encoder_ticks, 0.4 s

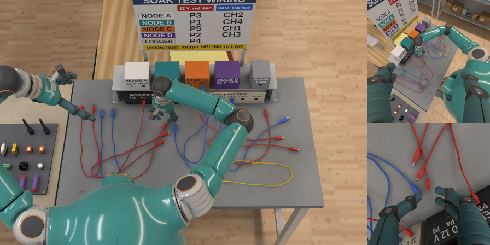R joints 73 61 -52 106 81 -96 10, 471 -213 931, 5 1 -100, 66 75 4, 25, tips 0 -22 146, 12 20 147, -12 20 147. L joints 130 59 -37 96 -54 96 -71, 295 29 1414, 19 -60 -78, -95 -30 0, 126, tips 0 75 145, 12 -74 147, -12 -74 147. Torso joints 467. Base. Camera -428 -143 2433, 50 -8 -86, -19 -98 -2
2881,2742,1460,3258,2975,960,2157,25,0,-22,146,12,20,147,-12,20,147,3525,2723,1626,3137,1430,3140,1245,126,0,75,145,12,-74,147,-12,-74,147,467,0,0,2048

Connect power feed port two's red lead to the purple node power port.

2855,2730,1444,3258,2945,984,2139,25,0,-22,146,12,21,147,-12,20,147,3525,2723,1626,3137,1430,3140,1244,126,0,75,145,12,-74,147,-12,-74,147,467,0,0,2048
